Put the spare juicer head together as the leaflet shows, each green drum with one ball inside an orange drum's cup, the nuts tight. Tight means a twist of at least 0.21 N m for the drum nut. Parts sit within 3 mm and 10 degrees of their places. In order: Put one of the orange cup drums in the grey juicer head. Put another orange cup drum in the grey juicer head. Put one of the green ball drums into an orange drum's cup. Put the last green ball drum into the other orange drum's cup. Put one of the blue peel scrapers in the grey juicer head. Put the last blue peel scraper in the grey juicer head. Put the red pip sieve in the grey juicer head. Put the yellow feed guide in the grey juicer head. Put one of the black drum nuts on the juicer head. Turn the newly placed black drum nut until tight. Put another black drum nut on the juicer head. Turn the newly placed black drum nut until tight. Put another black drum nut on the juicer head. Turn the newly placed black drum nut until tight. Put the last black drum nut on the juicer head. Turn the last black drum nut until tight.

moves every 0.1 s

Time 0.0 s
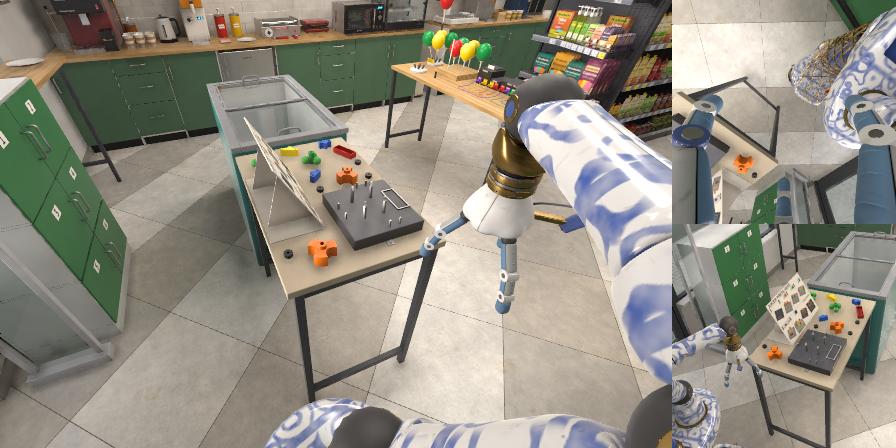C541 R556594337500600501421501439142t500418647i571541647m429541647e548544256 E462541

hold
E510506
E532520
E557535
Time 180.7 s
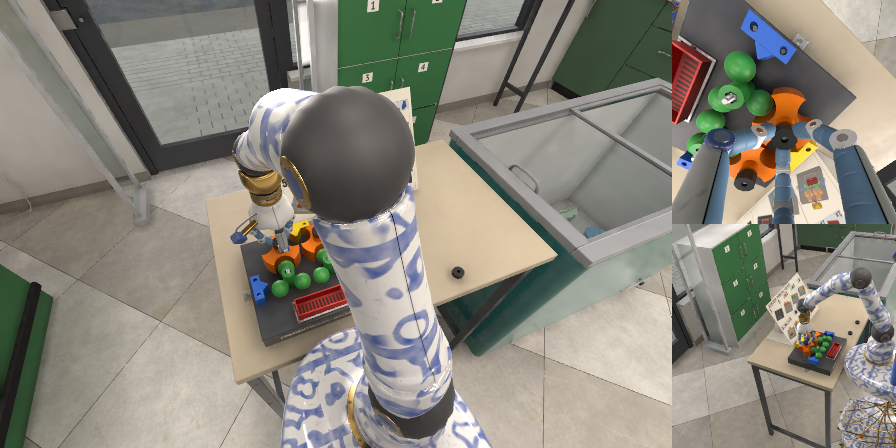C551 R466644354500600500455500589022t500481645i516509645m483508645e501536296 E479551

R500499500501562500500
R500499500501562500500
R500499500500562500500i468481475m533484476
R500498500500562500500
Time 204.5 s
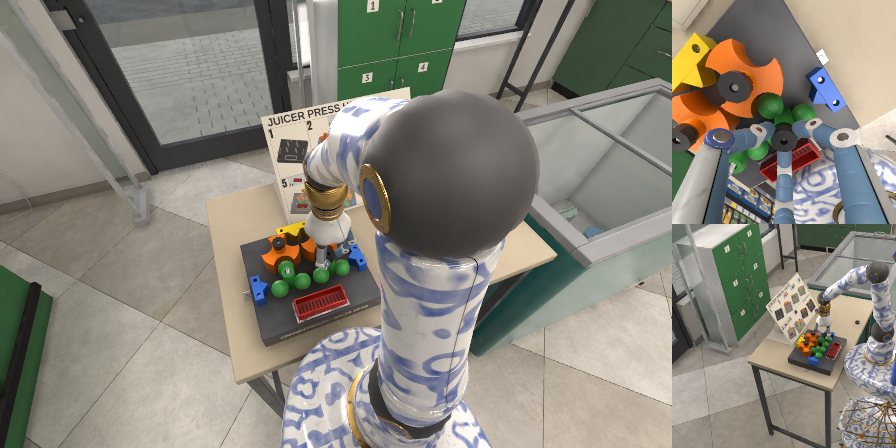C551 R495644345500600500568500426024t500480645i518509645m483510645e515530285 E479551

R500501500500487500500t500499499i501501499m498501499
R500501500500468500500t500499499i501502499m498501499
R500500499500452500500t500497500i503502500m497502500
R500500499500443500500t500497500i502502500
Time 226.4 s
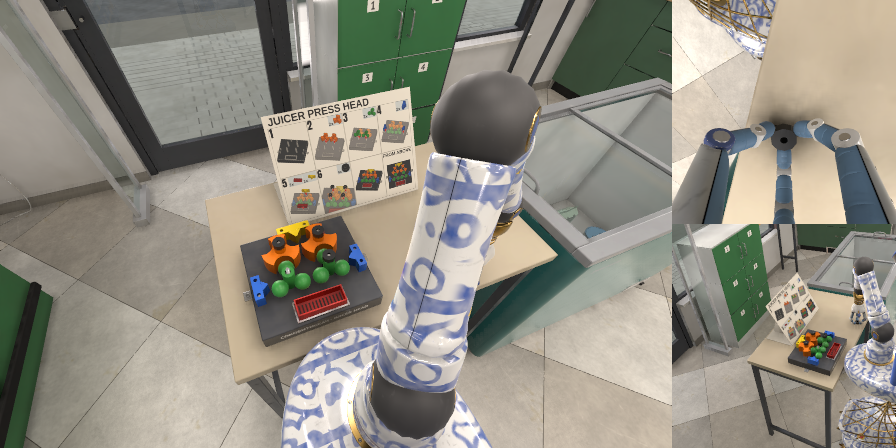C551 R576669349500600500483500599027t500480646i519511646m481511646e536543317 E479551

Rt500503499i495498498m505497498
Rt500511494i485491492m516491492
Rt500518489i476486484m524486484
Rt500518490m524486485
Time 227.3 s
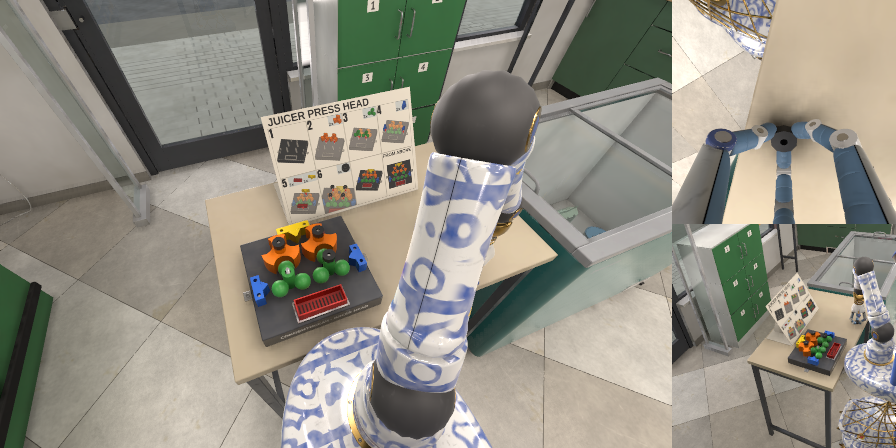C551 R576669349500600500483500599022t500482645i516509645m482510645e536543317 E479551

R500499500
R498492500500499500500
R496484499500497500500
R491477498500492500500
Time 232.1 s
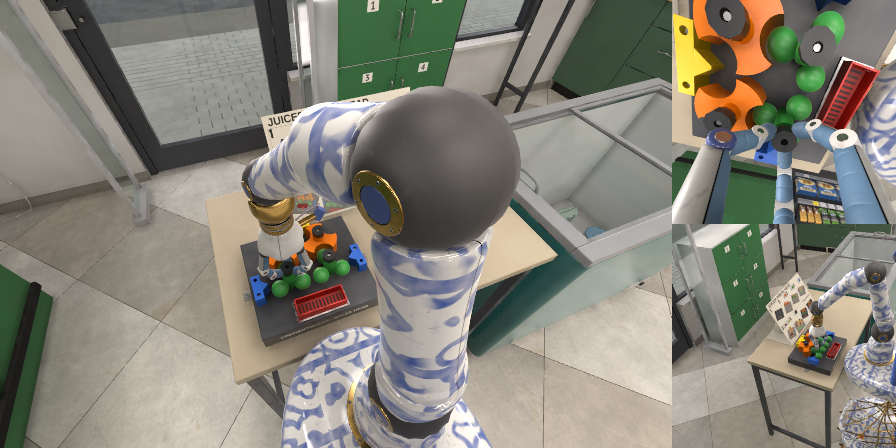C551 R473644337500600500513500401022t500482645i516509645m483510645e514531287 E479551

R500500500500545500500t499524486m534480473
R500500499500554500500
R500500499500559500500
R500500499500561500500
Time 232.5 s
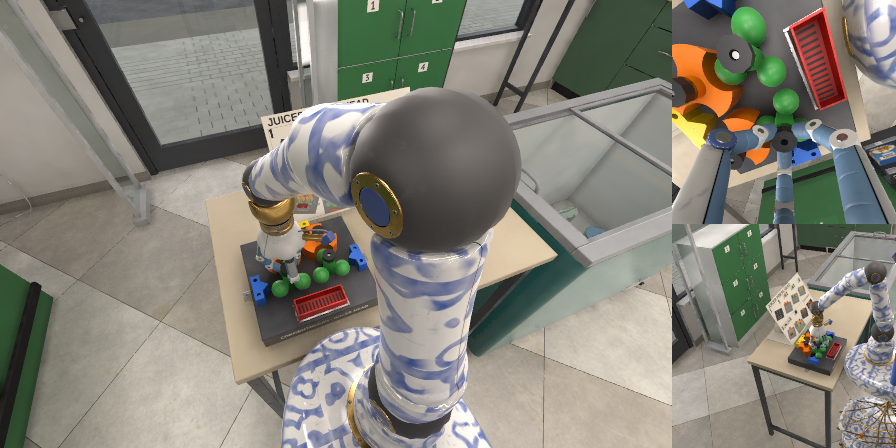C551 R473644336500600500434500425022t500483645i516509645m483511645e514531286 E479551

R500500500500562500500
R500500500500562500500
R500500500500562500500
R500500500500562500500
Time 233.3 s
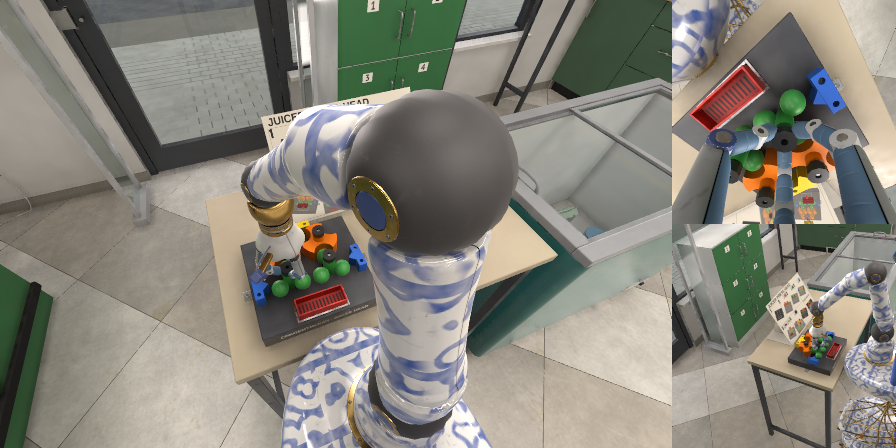C551 R473644336500600500441500581022t500483645i516509645m483511645e513531286 E479551

R500500500500562500500
R500500500500562500500
R500500500500562500500
R500500500500562500500
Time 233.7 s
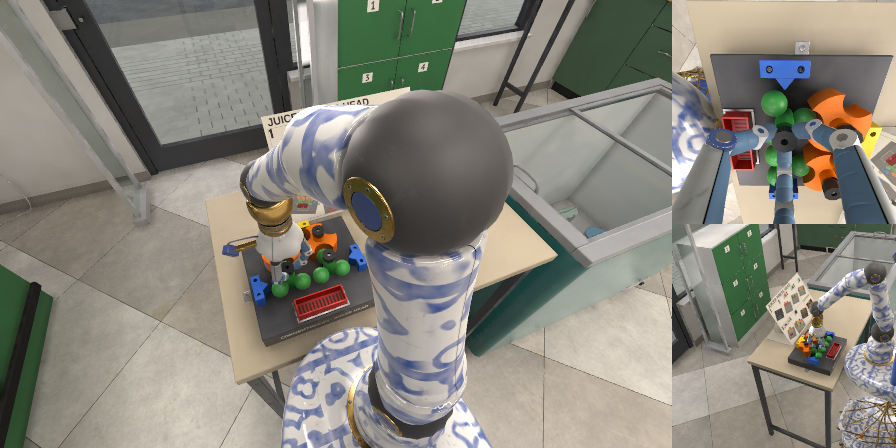C551 R473644336500600500526500597022t500483645i516509645m483510645e513531286 E479551

R500500500500562500500
R501500500500562500500
R501500500500563500500
R500500499500562500500
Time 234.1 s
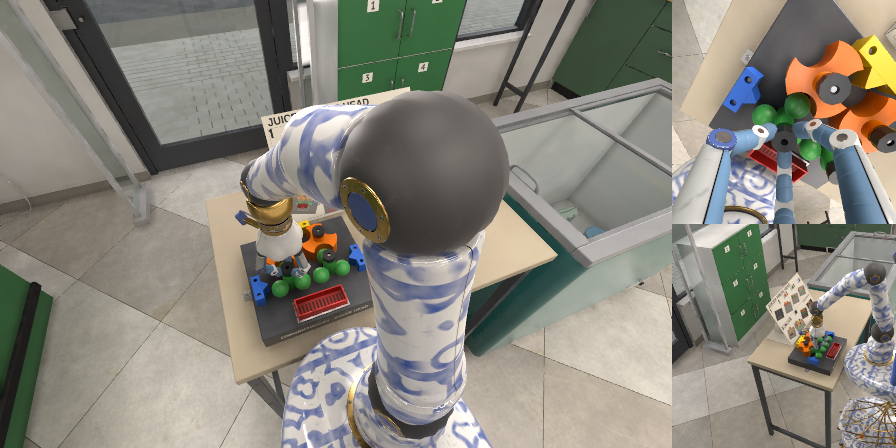C551 R473644336500600500591500540022t500483645i516509645m483510645e512531286 E479551

R500500499500561500500
R500500499500558500500e496500497
R500500499500552499500t499518491i475489485m528483480
R500500499500540499500t500506497i491496496m510494495
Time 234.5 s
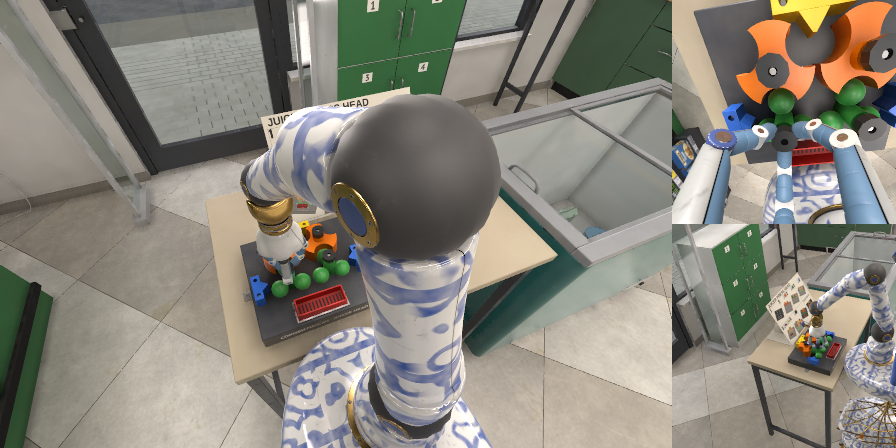C551 R473644337500600500593500464022t500482645i517509645m483511645e511531285 E479551

R500500499500524500500t500499500i500501500m499500500
R500500499500504500500t500499500i501501500
R500500499500486500500t500499500m498500500
R500501499500467500500t500498500i501501500m498501500
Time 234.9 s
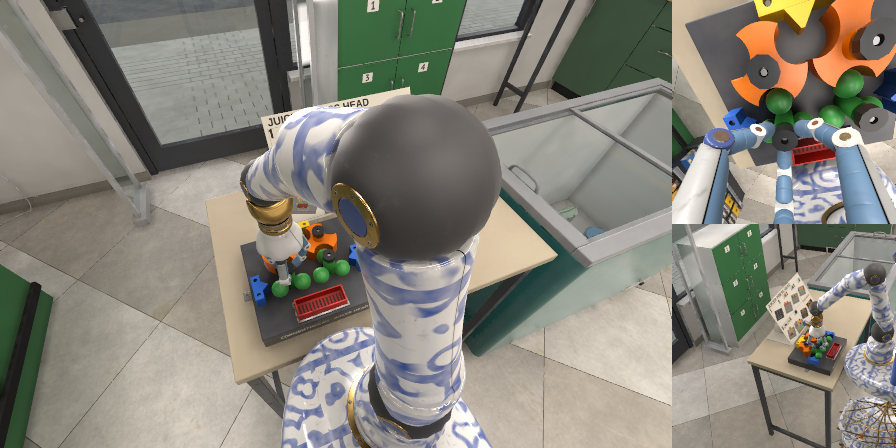C551 R473644336500600500594500465027t500480645i519511646m481511645e511531285 E479551

R500500499500452500500t500495500i503502500m496503500
R500500499500443500500t500493501i505503501m495503501
R500500500500440500500t500493501m496502501
R501500500499438500500t500496501i503502501m497501501
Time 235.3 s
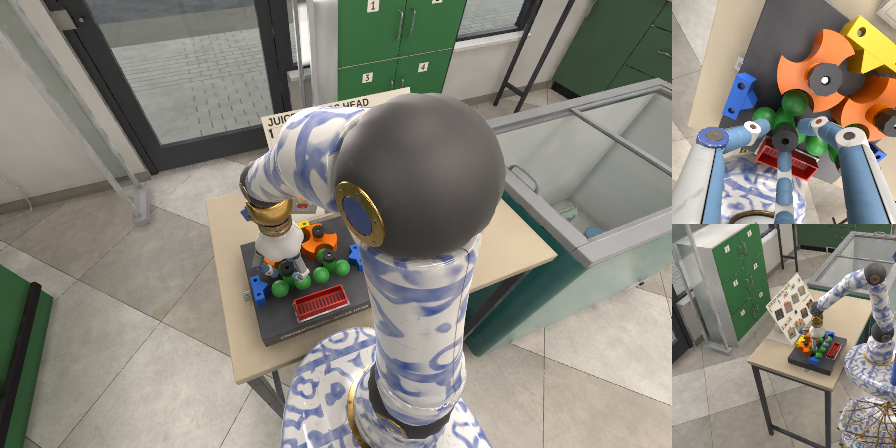C551 R473644336500600500589500545039t500472646i523513646m477514646e512531285 E479551

R500500500499438500500
R500500500500438501500i501501500
R501500500500437501500
R501499499500438500500
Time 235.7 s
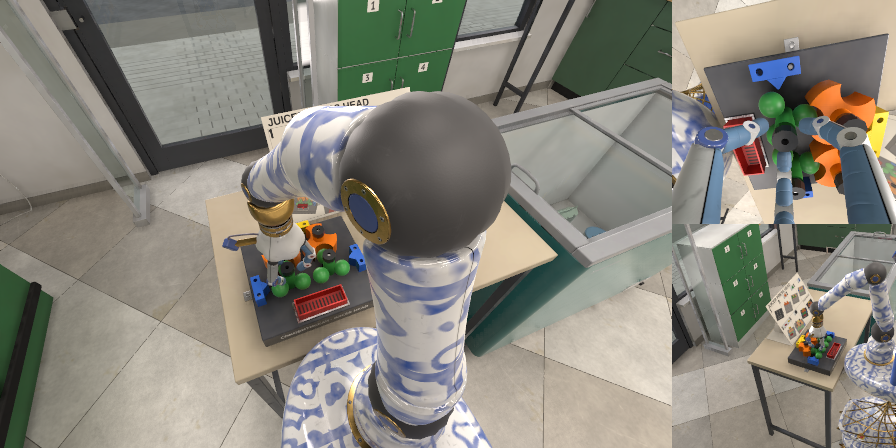C551 R473644336500600500532500595041t500472646i524514646m476514646e512531285 E479551

R500499500500438500500
R500500500499438500500
R501500501499438500500
R501500501500438500500
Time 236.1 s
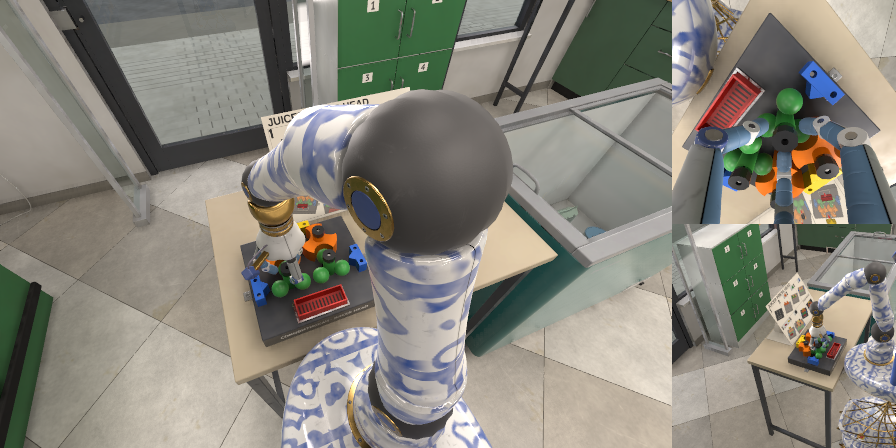C551 R473644336500600500447500585041t500472646i525514646m476514646e513531286 E479551

R500500500500437500500
R500500500500438500500
R500500501500438500500
R500499500500438500500
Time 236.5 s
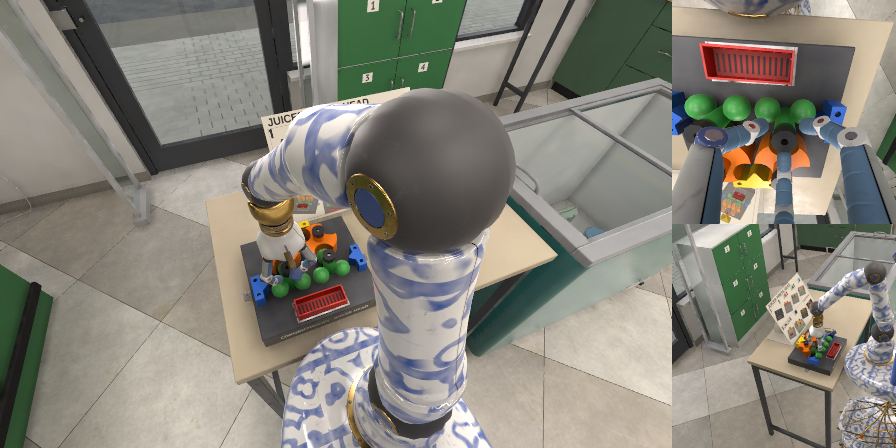C551 R473644336500600500401500510041t500472646i525514646m476514646e513531286 E479551

R500499500500438500500
R500500500500438500500
R500500500500438500500t500502500i498499500m501499500
R500500500499441500500t500508500i493496500m506496500
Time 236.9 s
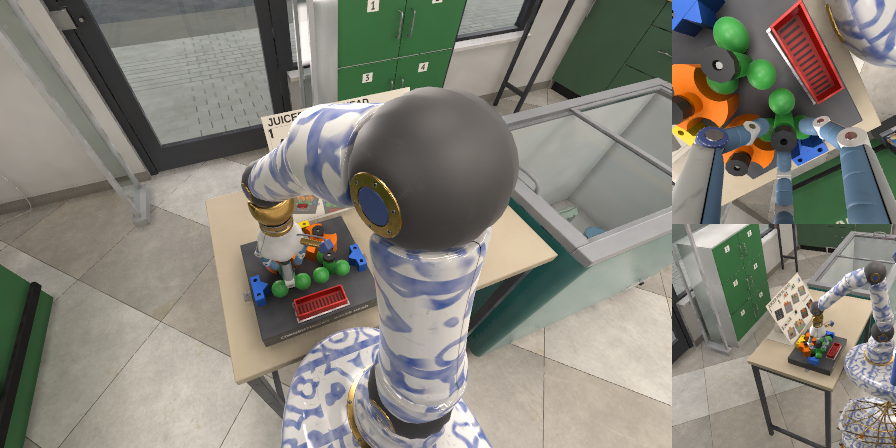C551 R473644336500600500437500422039t500473646i524514646m476514646e514531286 E479551

R500500500500445500500t500503499i496498499m503498499
R500500500500458500500t500512495i484491493m516491493
R500500500500474500500t500503500i498499500m502499500
R500500500500494500500t500497502i499499502m498501502
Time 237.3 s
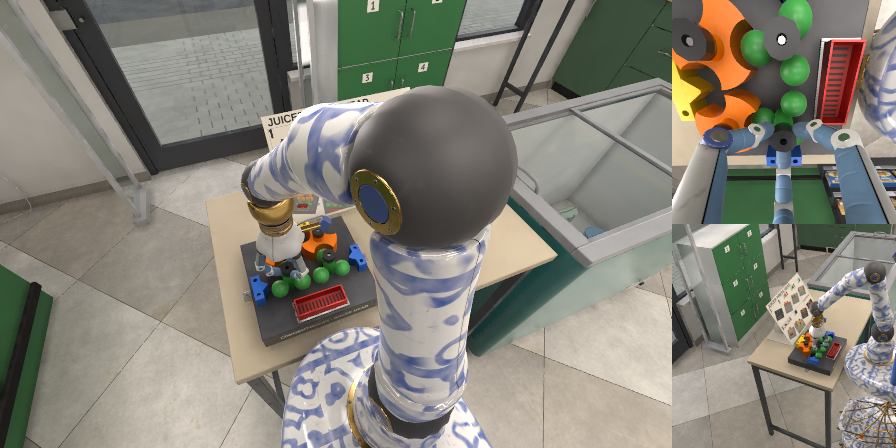C551 R473644336500600500484500401026t500478646i518510645m482510645e514531287 E479551

R500499500500513500500t500506497i491495496m509495496
R500500500500533500500t500519490i476486484m524487485
R500500500500548500500t500525486i470483477m530483478
R500499500500557500500t500519490i474487482m525485483
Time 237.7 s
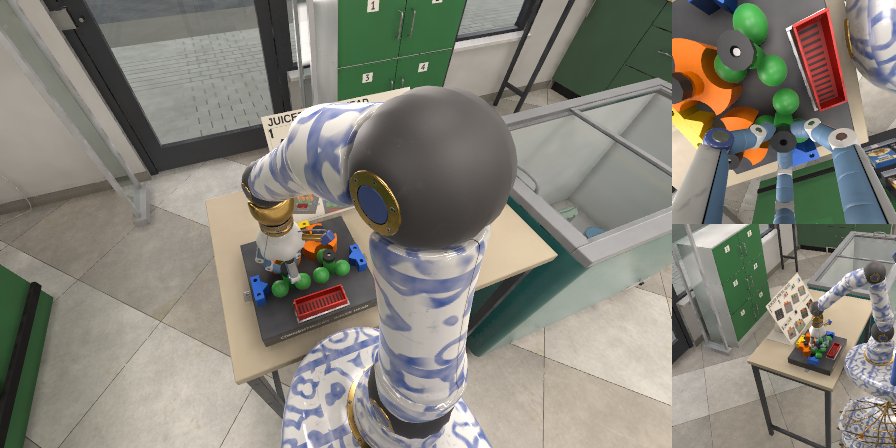C551 R473644336500600500437500422022t500481644i517507645m484511644e514531287 E479551

R500499500500561500500t500521488i471487479m527482480
R500499500500562500500t500523487i468486476m529480477
R500499500500562500500
R500499500500563500500
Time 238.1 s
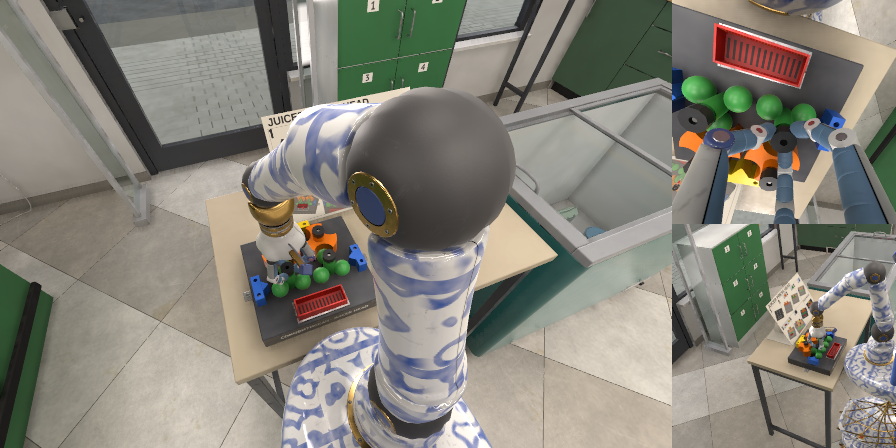C551 R473644336500600500400500500022t500481644i517507644m484511644e513531286 E479551

R500499500500562499500i468486476
R500499500500562499500
R501499500500562500500
R501499500500562500500i467487477
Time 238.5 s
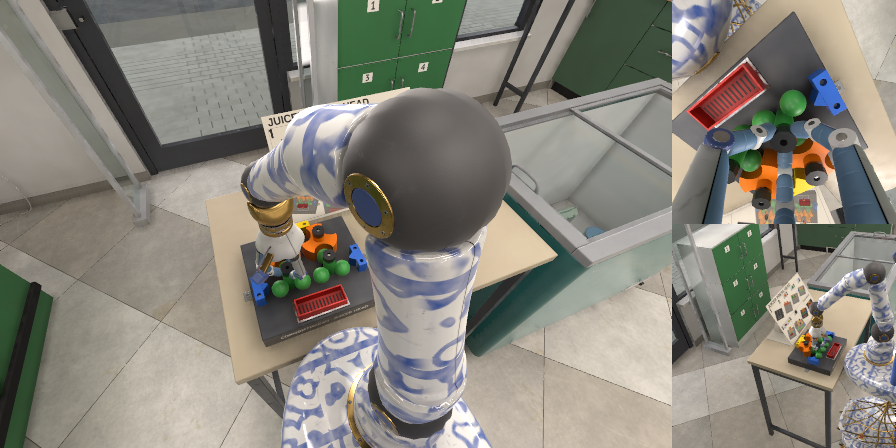C551 R473645336500600500437500578022t500481644i517507644m484511644e513531286 E479551

R501499500500562500500
R501499500501562500500
R501499500501562500500
R501499500500562500500
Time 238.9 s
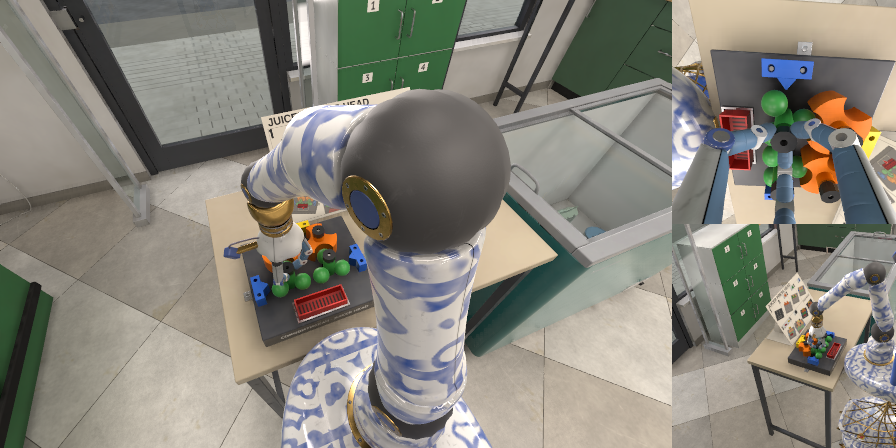C551 R473645336500600500522500598022t500481644i516508644m484511644e513531286 E479551

R501499500500563500500i467487476m529479476
R501499499500562500500
R501499499500562500500
R501499499500562500500
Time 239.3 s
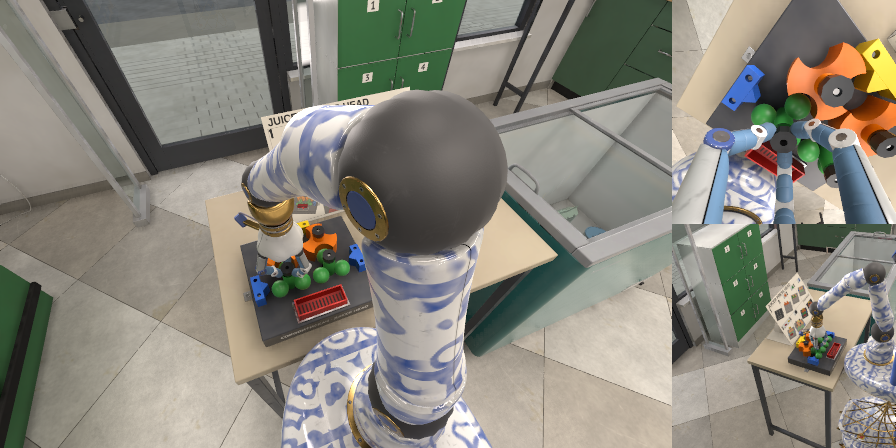C551 R473645336500600500584500554022t500481644i516508644m484510644e512531286 E479551

R501499499500562500500i467488476e497500496
R501499499500560500500
R500499498500555499500t500517491i473490484m523484484
R500499498500542499500t500506498i490496496m509494496
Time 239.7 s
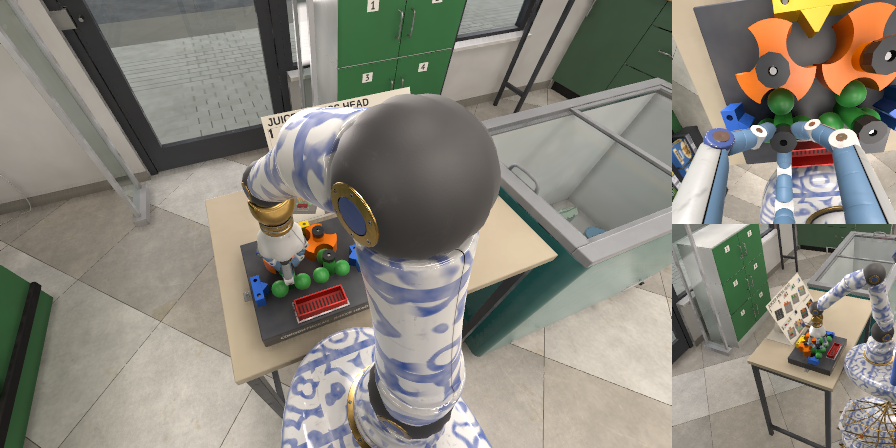C551 R473645336500600500594500465022t500481644i516508645m483510644e511531285 E479551

R500499498500528500500t500499500i501500500m500501500
R500499499500514500500t500499500m499500500
Rt500499499i500501499m498500499
Rt500498499i500502499m498500499
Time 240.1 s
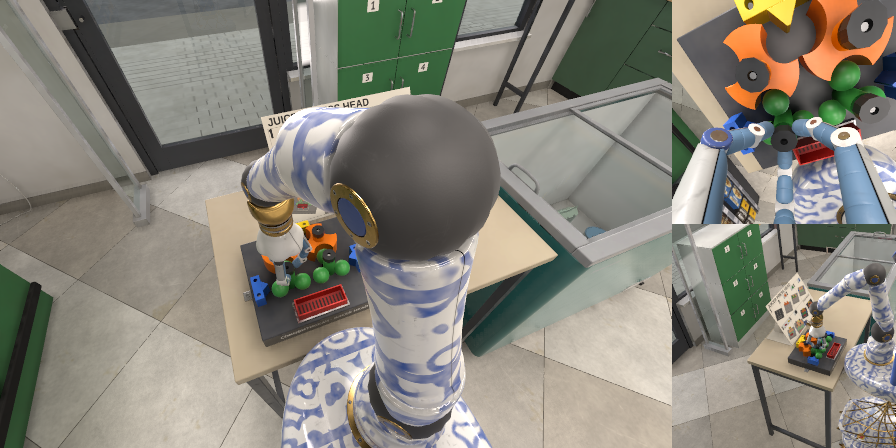C551 R473644336500600500586500449027t500479645i519508645m482512645e511531285 E479551

Rt500497500i501502500m497501500
Ri501502499
R500499499500498500500t500499500
R500500499500492500500i500501500
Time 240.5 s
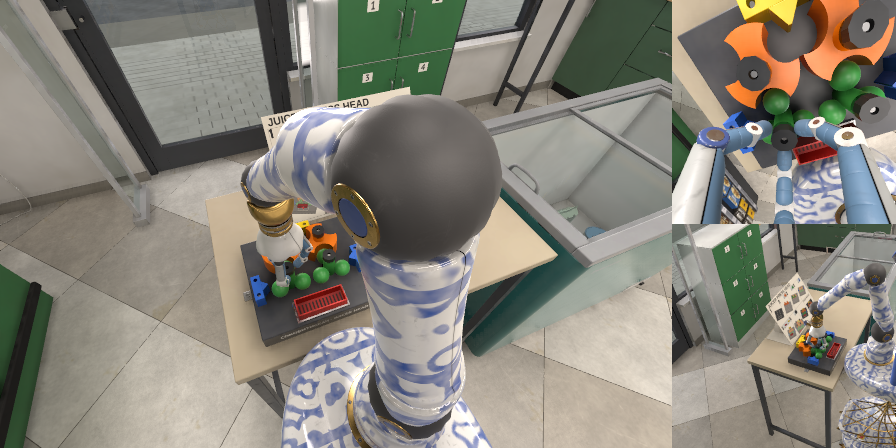C551 R473644336500600500587500451031t500476644i521510644m480513645e511531285 E479551

R500500500500482500500t500501500
R500500501500467500500
R500499500500452500500t500499501i502501501
R501500500500443500500t500497501i503502501m497501501
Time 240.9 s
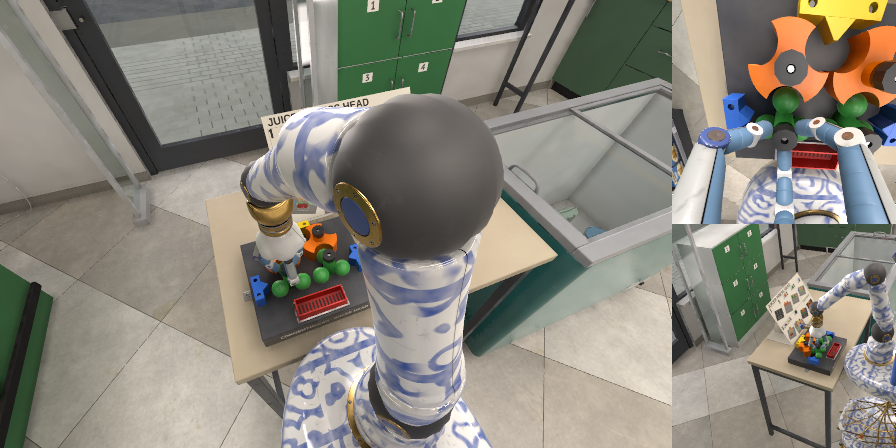C551 R473644336500600500600500491031t500477645i521511645m480513645e511531285 E479551

R501500500500439500500t500496501i503503501
R500500500499439500500t500496501i503503501m497501501
R500499500499439500500t500497501m498501501
R500500500499438500500m498501501
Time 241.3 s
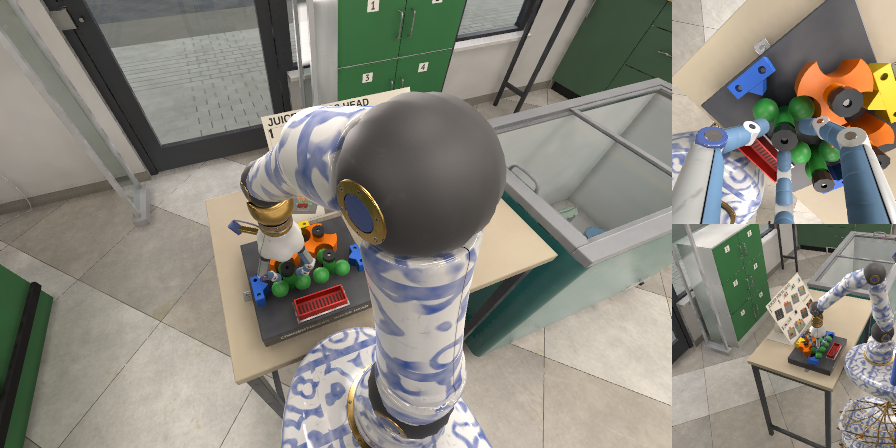C551 R473644336500600500561500579040t500472646i524514646m476514646e512531285 E479551

R500500500500438501500
R500500500500438501500
R500499500500438500500
R500500500500438500500
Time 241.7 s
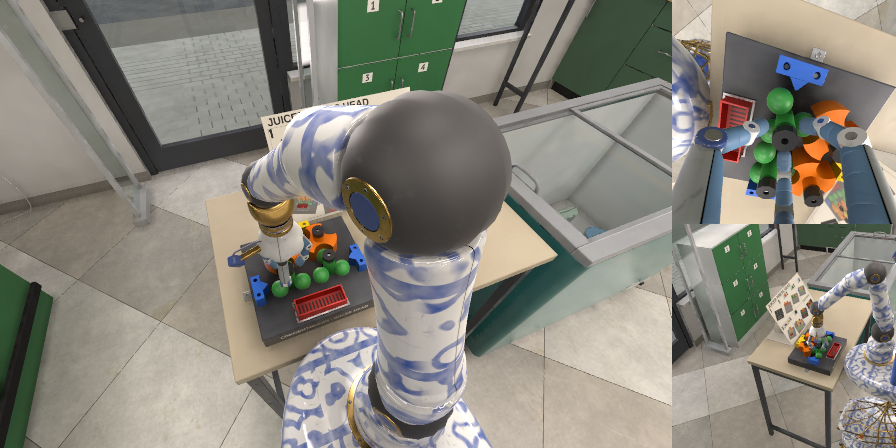C551 R473644336500600500477500597041t500472646i525514646m475514646e513531286 E479551

R500500500499438500500
R500500500499438500500
R500500501500438500500
R500500500500438500500
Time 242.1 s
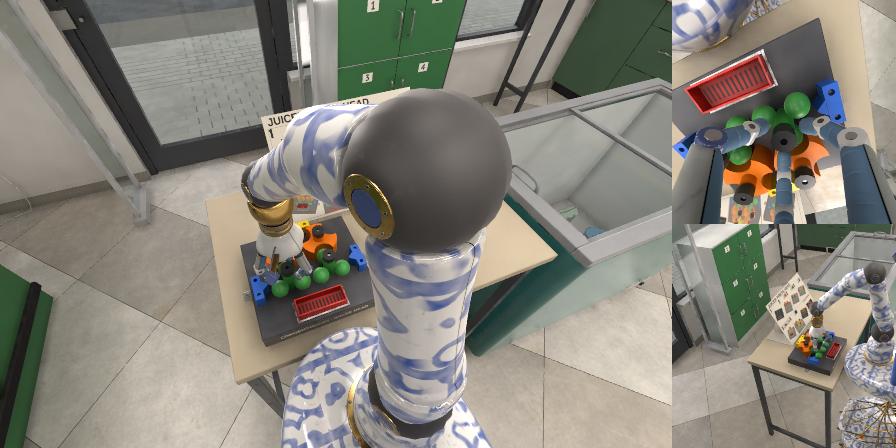C551 R473644336500600500410500543041t500472646i525514646m475514646e513531286 E479551

R501499500500438500500
R500499500500438500500
R500500500500438500500
R500500500500438500500
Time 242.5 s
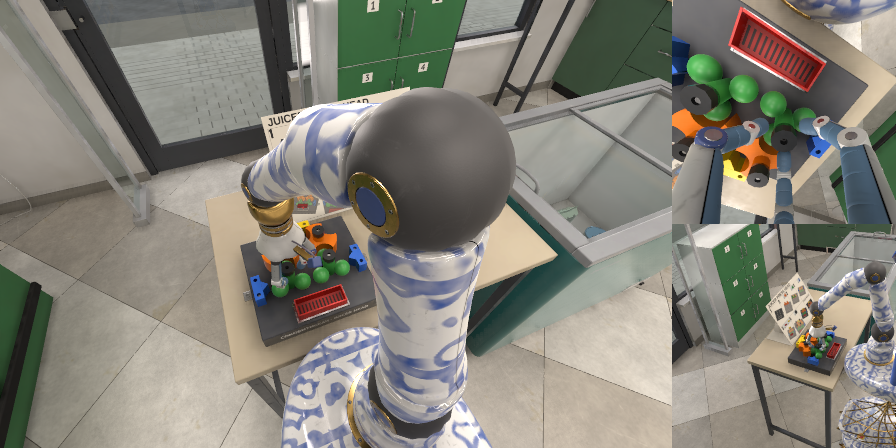C551 R473644336500600500410500456041t500472646i525514646m475514646e513531286 E479551

R500500500500439500500t500502500i498499500m502499500
R500500500500440500500t500507500i493496500m507496500
R500500500499444500500t500502500i497498499m503498499
R500500500500458500500t500511496i485491493m515491493
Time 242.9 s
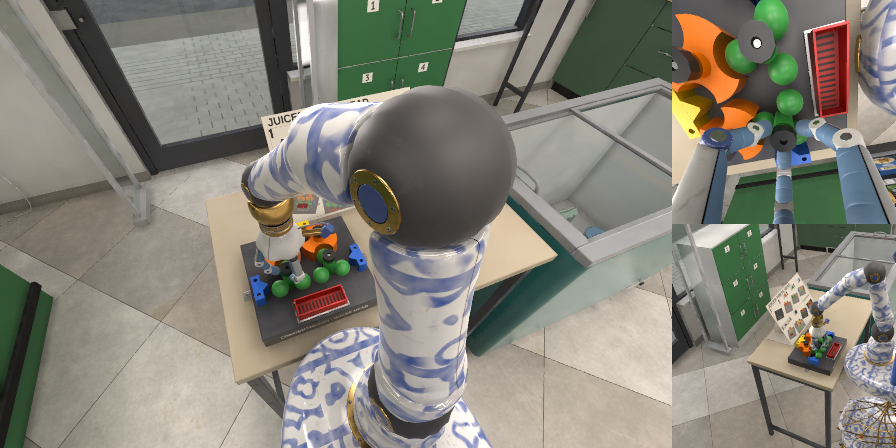C551 R473644336500600499470499404031t500476646i520511646m480512646e514531287 E479551

R500500500500474500500t500503500i498499500m502498500
R501500500500495500500i499500502m499501502
R501499500500513500500t500507497i492495496m510496496
R500500500500533500500t500517491i478486486m524488485
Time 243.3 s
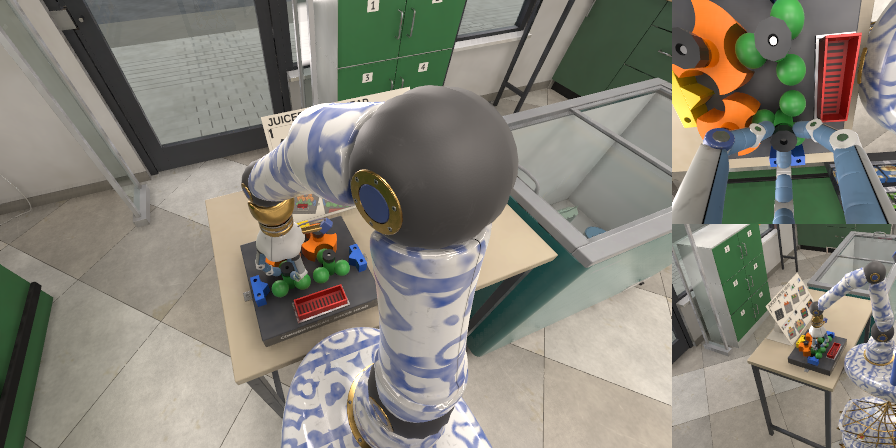C551 R473644336500600500470500405025t500479646i517509645m482510646e514531287 E479551

R500500500500548500500t500518490i477487484m525486483
R500499500500557500500t500519490i476488484m525486483
R500499499500561500500t500521489i473487482m526483481
R500499499500562500500t500523487i470486479m529482478
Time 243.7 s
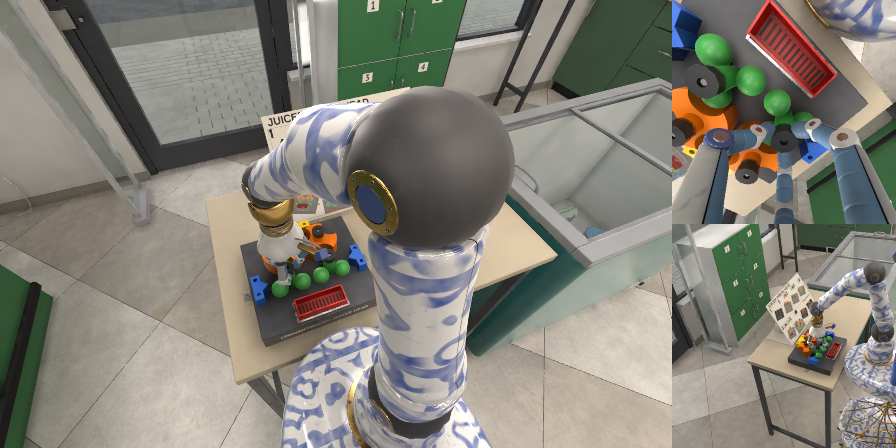C551 R473645336500600500410500457022t500480645i517508644m484510645e513531287 E479551

R500499500500562500500t500524486i469485477m531481476
R500499500500562500500
R500499500500562500500
R500498500500562500500i468486478m530480476
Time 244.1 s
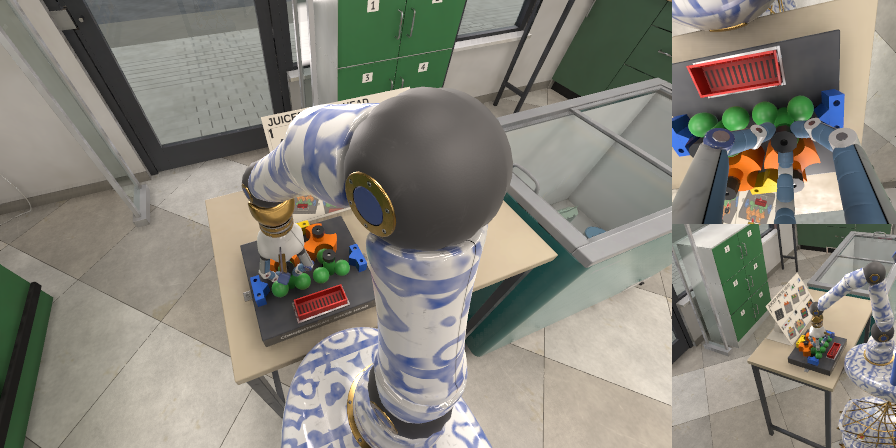C551 R473645336500600500406500533022t500481644i517507644m485511644e513531287 E479551

R500498500500562500500
R500499500500562499500i467489477m529478475
R501499500500563499500
R501498500500563500500
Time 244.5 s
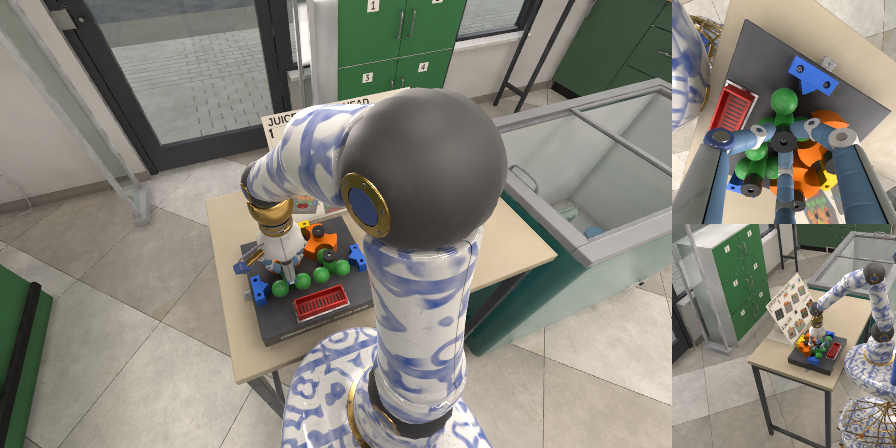C551 R473645336500600499477501597022t500481644i517507644m484511644e513531287 E479551

R501498500501563500500i467490478m529478475
R501499500501562500500
R501499499500562500500
R501498499500562500500
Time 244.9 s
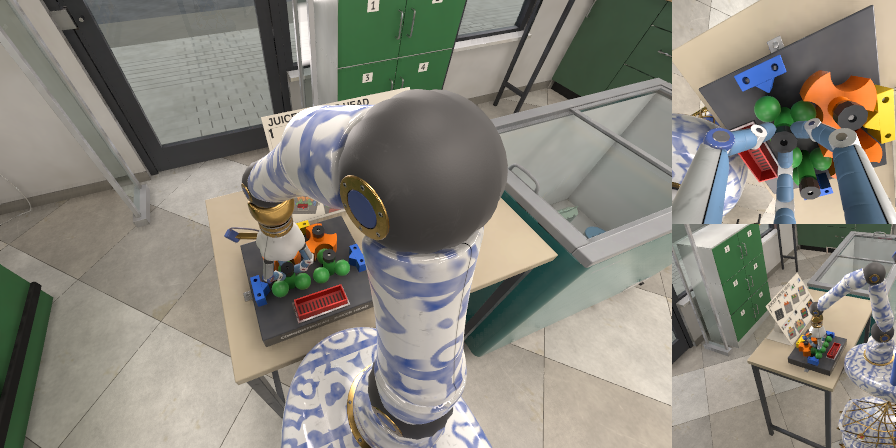C551 R473645336500600500562500578022t500481644i517507644m484511645e512531286 E479551

R501498499500562500500e497500496
R501498499500562500500i467491478m529477474
R501499499500562500500
R501499499500560499500
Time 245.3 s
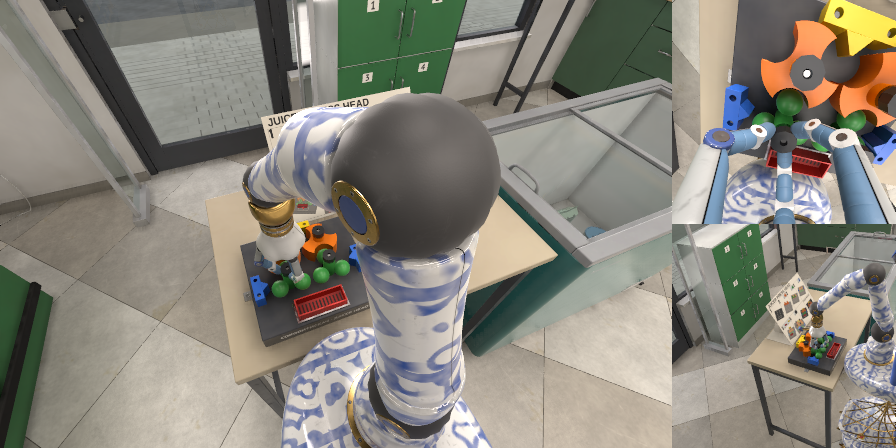C551 R473645336499600500600501501022t500481644i516508644m484510645e511531285 E479551

R500498499500555499500t500518490i476490485m524483482
R500498499500542500500t500506497i490497496m509493495
R500498498500525500500t500499500i501500500m500500501
R500499499500505500500t500499500m499500500
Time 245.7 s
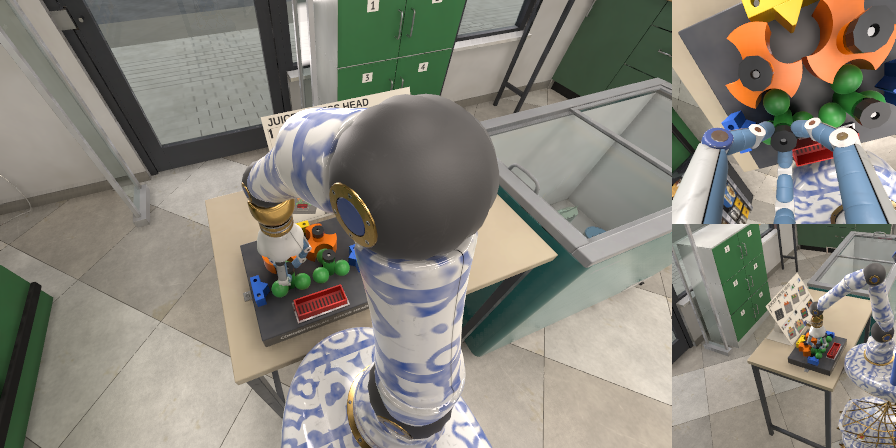C551 R473645336500600500588500453024t500479645i518507645m483511645e511531285 E479551

R500499499500487500500t500499500i501502500m498500500
R500499499500467500500t500499499m498501499
R500500499500452500500t500497499i501502499m497501499
R500500500500443500500i501501499
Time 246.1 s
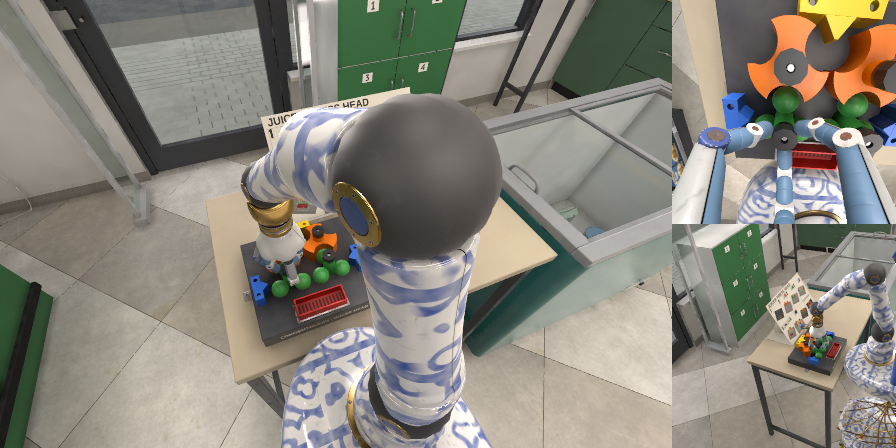C551 R473645336500600500600500502030t500477644i520511645m481512645e511531285 E479551

R500500501500439500500t500499500i501500499
R500499500500438500500
R500500500499438500500t500500501i502501501m499501501
R500500500499438500500t500497502i503503502m497501502
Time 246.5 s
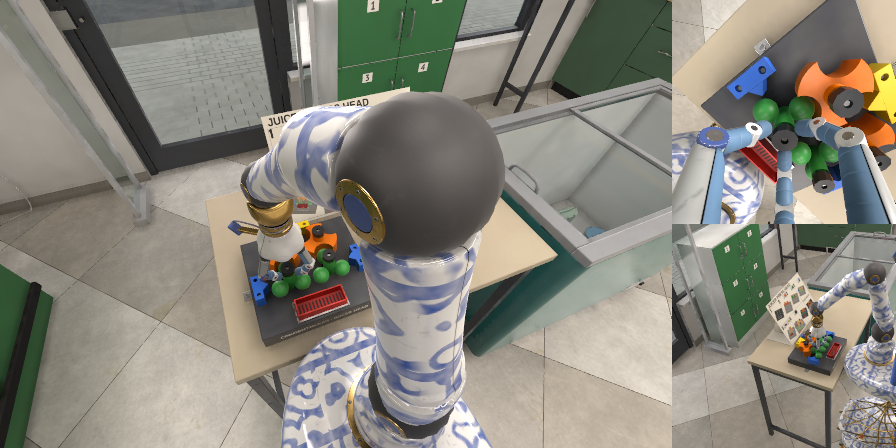C551 R473645336500600500561500579033t500476645i521511645m479513645e512531286 E479551

R500500500500438500500
R501500500500438501500t500497501i502502501
R501500500499438500500i502501501m498501501
R500500501499438500500i502501500
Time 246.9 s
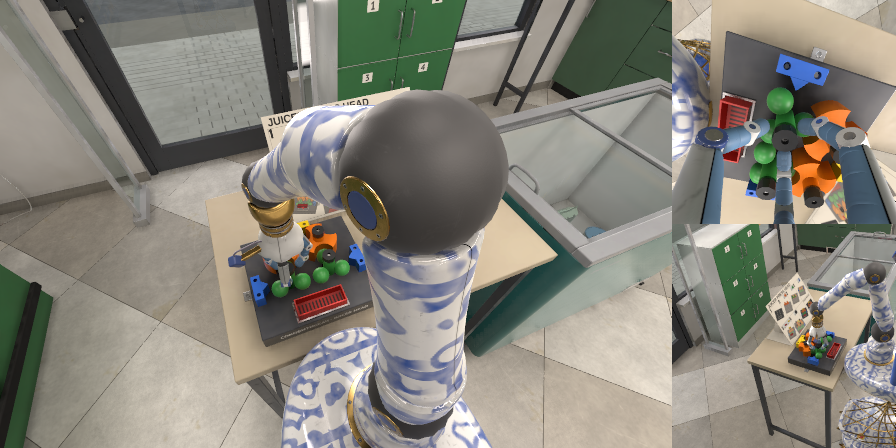C551 R473645336500600500488500599038t500473646i523513646m477514646e512531286 E479551

R499499500500438500500t500499500
R500499500500438500500t500499501i501501500
R501500500500438500500
R500500500499438500500
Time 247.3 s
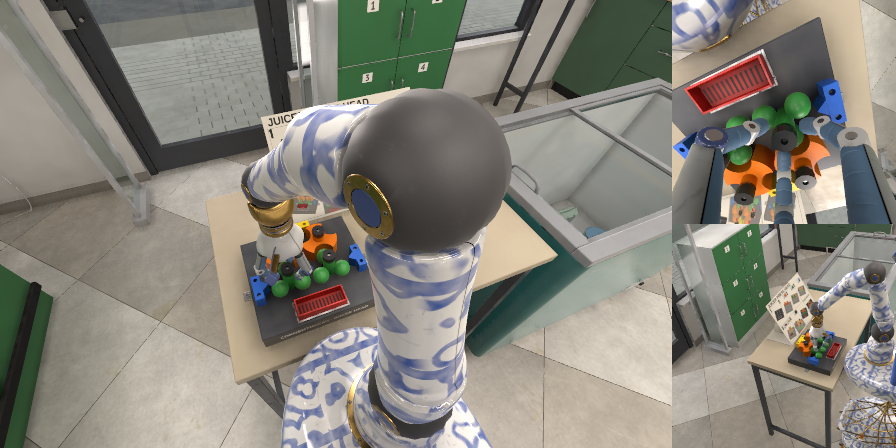C551 R473645336500600500415500553041t500471647i525514646m476514647e513531286 E479551

R500500500499438500500
R500500500500438500500
R500500500500438500500
R500499500500438500500
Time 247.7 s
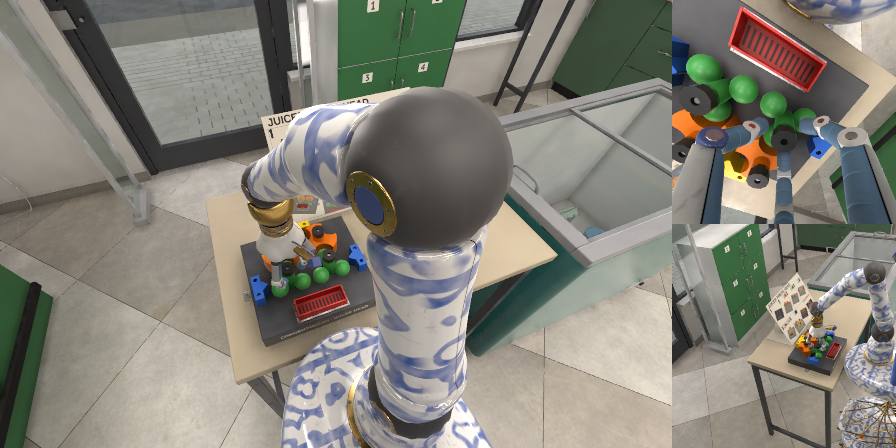C551 R473645336500600500406500466041t500471647i525514646m476514647e513531287 E479551

R500500500500439500500t500504500i498499500m503498500
R500500500500441500500t500506500i493496500m505497500
R500500500499444500500t500506500i491495500
R500500500499458500500t500506500i496498500m505497500
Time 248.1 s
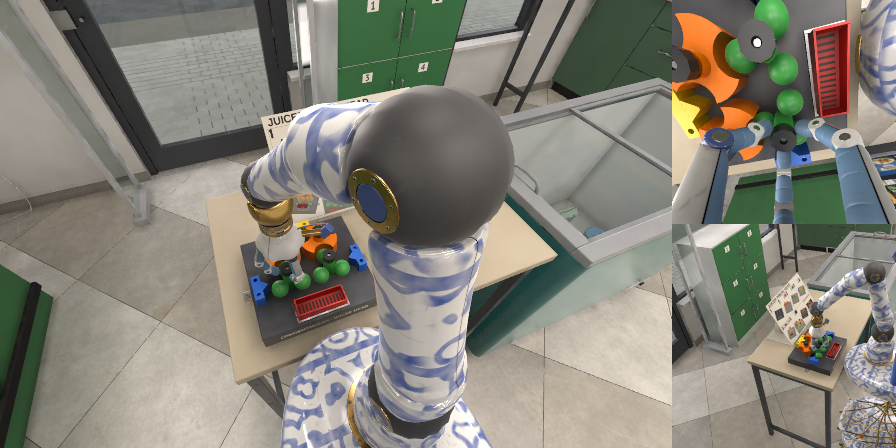C551 R473645336500600500463500407031t500476647i520511647m479512647e514531287 E479551

R501500500500473500500t500505500i496498500m505497500
R501499500500487500500t500509496i491495495m511494495
R500499500500495500500t500516491i480488488m521488487
R500500500t500514492i483490490m520490488
